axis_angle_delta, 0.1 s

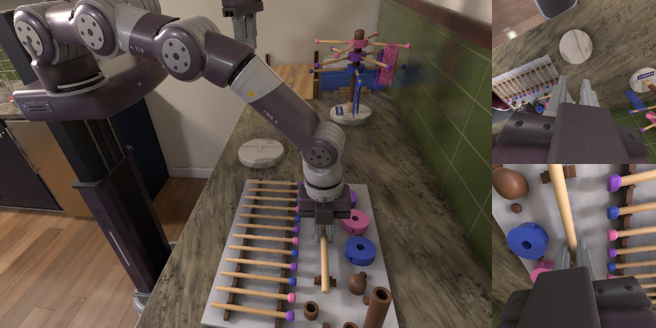R 596 -327 31, 6 0 -100, -100 6 -6, 13. L 414 25 350, -1 0 -100, 60 80 0, 26. Base. Camera 537 -739 508, -18 80 -57, 98 14 -11

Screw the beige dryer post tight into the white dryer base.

right position: 0.0 0.0 2.5; gripper: 0.0
left position: 0.0 0.0 0.0
base: 0.0 0.0 0.0
